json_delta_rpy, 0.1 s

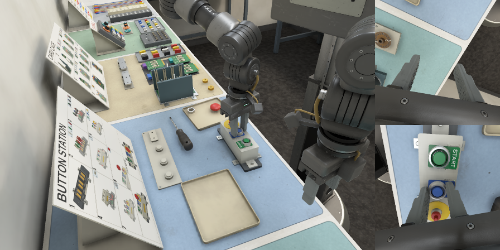R 400 -24 77, 0 0 -100, 100 -1 0, 28. L 486 293 171, 0 0 -100, -100 10 0, 56. Base. Camera 862 434 617, -41 -67 -62, -82 57 -8

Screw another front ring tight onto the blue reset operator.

{"right": {"rotation": {"roll": -0.2, "pitch": -0.2, "yaw": -12.7}, "grip": 0.16}}
